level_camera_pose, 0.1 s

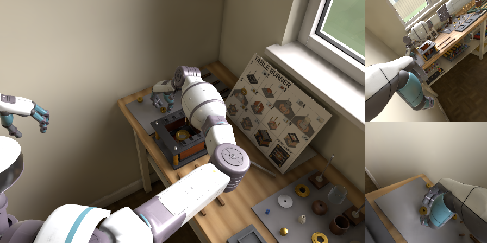R -88 1056 1030, 0 100 0, -79 0 61, 35, tips 21 30 153, 34 86 154, 9 86 154. L -521 845 712, 1 100 1, -93 1 -36, 58, tips 21 -19 153, 30 -97 154, 6 -97 155. Base. Camera 1100, 0 75 66, 100 0 0
R478764508500600500421500561035t500500500i500500500m500500500 L370711428501600501407501464058t500500500i500500500m500500500 B500500500

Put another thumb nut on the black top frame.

R478768507500600500421500561035 Li501500500m500500499
